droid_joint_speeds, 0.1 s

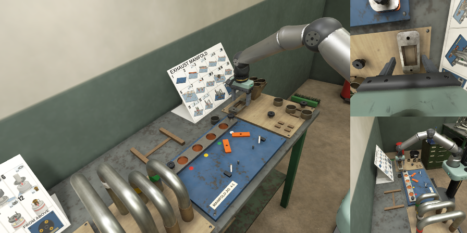R joints 16 54 5 68 -5 58 80, 678 -145 38, 0 0 -100, 100 0 0, 72. Torso joints 535. Base. Camera 133 662 675, 67 -47 -58, -66 -74 -16

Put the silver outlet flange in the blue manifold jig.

[-0.01, 0.06, -0.01, -0.03, 0.00, -0.03, 0.01, 0.34, -0.001, 0.000, 0.000, 0.00]
